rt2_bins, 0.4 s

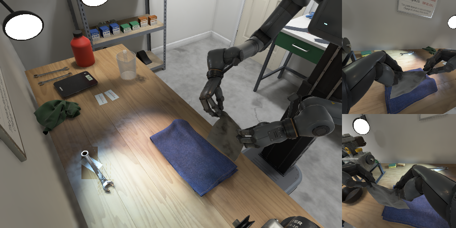R 581 -104 258, -2 72 -70, 100 2 -1, 0, tips 13 41 123, 24 52 125, 6 52 125, -13 47 121. L 579 9 257, 2 -70 -71, -100 -2 -1, 0, tips 15 -48 120, 24 -55 125, 6 -57 125, -13 -50 121. Base. Camera 1070 255 829, -41 -57 -71, -83 56 3

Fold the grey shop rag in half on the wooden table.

0 119 121 111 128 128 128 255 128 128 128 128 128 128 128 128 128 128 128 128 119 119 111 128 128 128 255 128 128 128 128 128 128 128 128 128 128 128 128 128 128 128
